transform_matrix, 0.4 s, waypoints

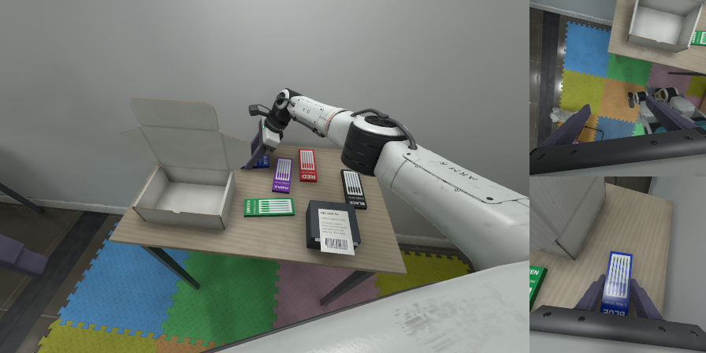R 663 -89 18, 10 49 -87, 98 -20 0, 57. L 297 325 267, 0 0 -100, 0 -100 0, 128. Base. Head -14 50. Camera 145 -19 544, 62 -16 -77, -24 -97 0
right matrix: 0.175 0.979 0.102 0.663 0.848 -0.203 0.490 -0.089 0.500 0.001 -0.866 0.018; gripper: 0.057
left matrix: 1.000 0.000 0.000 0.297 0.000 -1.000 0.000 0.325 0.000 0.000 -1.000 0.267; gripper: 0.128
base: 0.000 0.000 0.000
head: -0.245 0.874

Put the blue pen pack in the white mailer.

right matrix: 0.175 0.979 0.102 0.663 0.848 -0.203 0.490 -0.089 0.500 0.001 -0.866 0.031; gripper: 0.053
head: -0.244 0.874
